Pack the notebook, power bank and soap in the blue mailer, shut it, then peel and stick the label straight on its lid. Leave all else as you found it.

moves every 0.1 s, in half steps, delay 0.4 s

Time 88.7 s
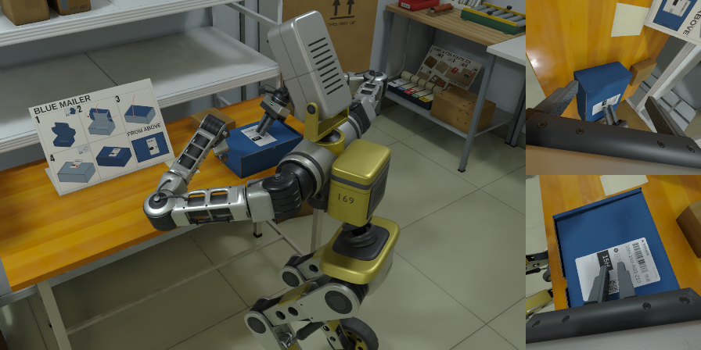C536 R496739648449582473450497586015e596695660 L462719599496569572457434561110e438705497

R502500499
R503490501498500497518
R508474512499500498500
R516458525500500500540
R526444536500500500533
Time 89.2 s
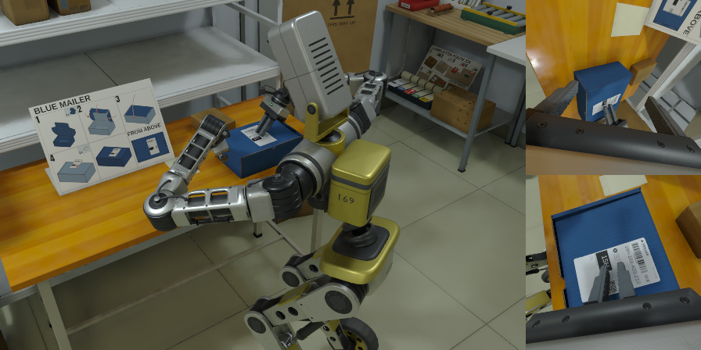C536 R496739648448581473450496586014e596695660 L462719599496569572457434561110e438705497

R531432544500500500535
R532428546
R531434544500500500516
R524450534
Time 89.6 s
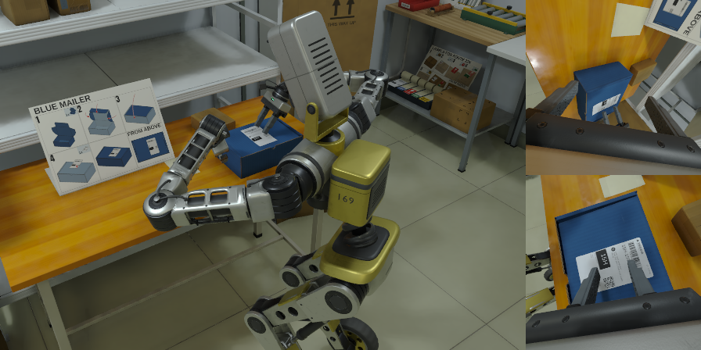C536 R498734651449582473450498587061e597694659 L462719599496569572457434561110e438705497

R515464524
R508482512
hold
hold
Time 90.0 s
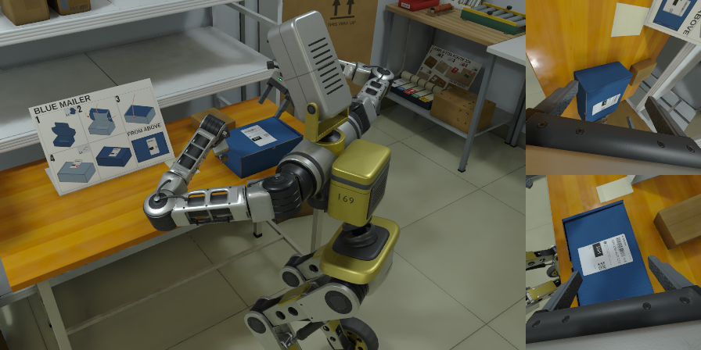C536 R504719661449581473450498587110e600691658 L462719599496569572457434561110e438705497

hold
hold
R496516476503500501477
R492534448504500502460
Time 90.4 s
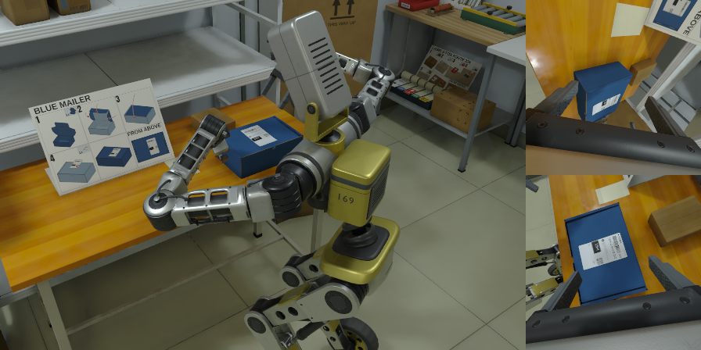C536 R507714664449581473450498587110e600691658 L462719599496569572457434561110e438705497

R489548424505500504460
R486558409505500504460
R487564410505500504460
R489564424505500504483
R493560457
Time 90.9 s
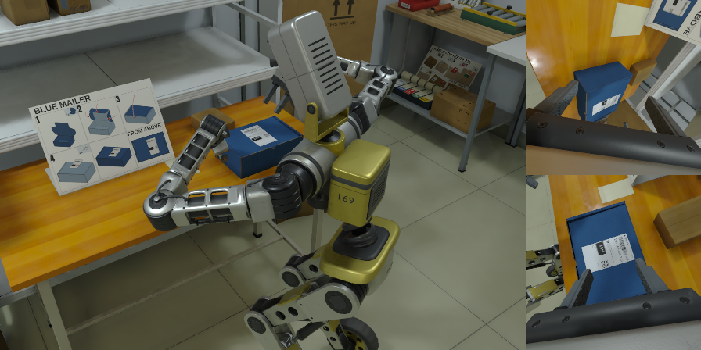C536 R505719657448581475450495587060e603690657 L462719599496569572457434561110e438705497

R497552485
R499542498
R500530500
R499514503
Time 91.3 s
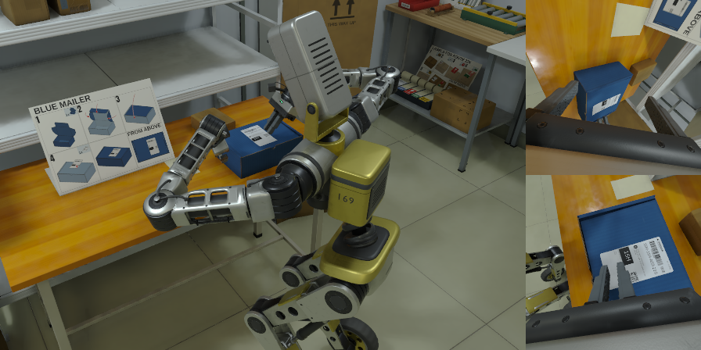C536 R503733639446581478450490586014e605689656 L462719599496569572457434561110e438705497

R501514502
hold
R501512502
R501502502
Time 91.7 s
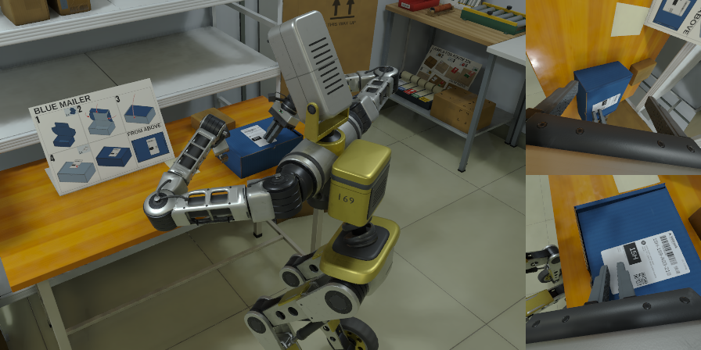C536 R503740638445580478450490586014e605689656 L462719599496569572457434561110e438705497

R500490504501500497519
R503472519499500498500
R506456539499500498540
R509444561498500497532
R511432576495500496538
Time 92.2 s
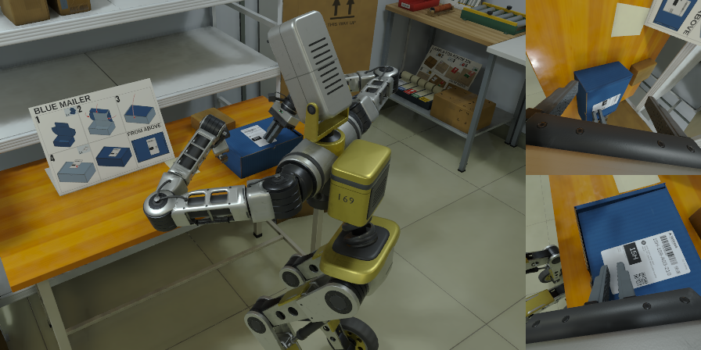C536 R503740638445581477450490586014e605689656 L462720599496569572457434561110e438705496

R512428578493500497500
R511432572496500498516
R508446557498500497500
R506464539498500497500
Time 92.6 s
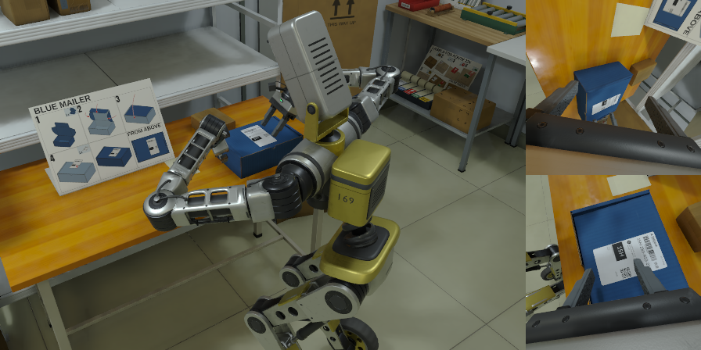C536 R504733644446581477450492586065e605688655 L462719599496569572457434561110e438705497

R503482519
hold
hold
R500500500
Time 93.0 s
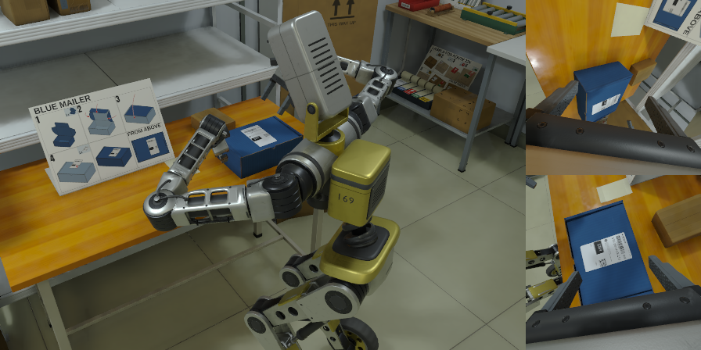C536 R506716662449582473450497587110e602690657 L462719599496569572457434561110e438705497

hold
hold
hold
hold
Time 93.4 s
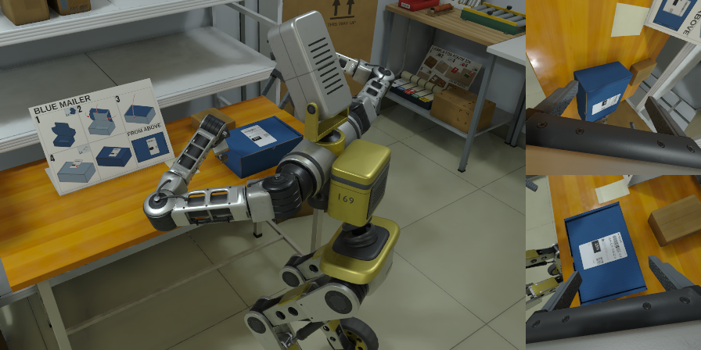C536 R507714664449582473450497587110e600691658 L462719599496569572457434561110e438705497

hold
hold
hold
hold
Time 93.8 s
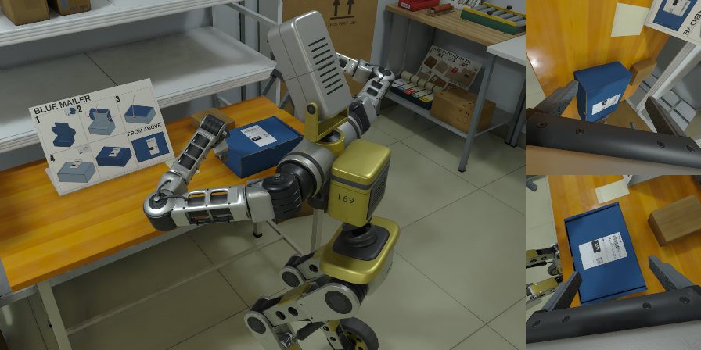C536 R507714664449582473450497587110e600691658 L462719599496569572457434561110e438705497

hold
hold
hold
hold
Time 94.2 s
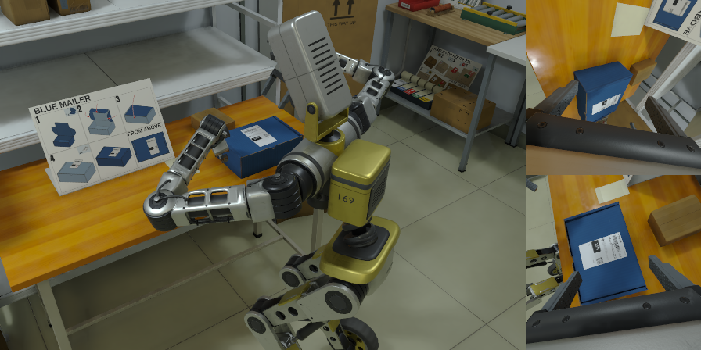C536 R507714664449582473450497587110e600691658 L462719599496569572457434561110e438705497

done
